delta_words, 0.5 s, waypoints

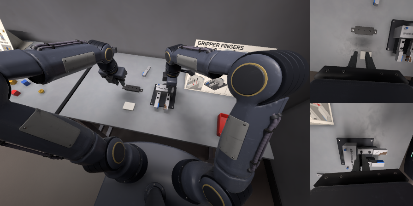R 83 525 415, 0 100 0, -11 0 -99, 4. L -184 479 417, 5 98 20, 98 0 -21, 23. Base. Head 13 58. Camera 645, 0 85 52, 100 0 0

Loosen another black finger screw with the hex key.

R down 2 ccw 64 close 4 L right 0 B500500500
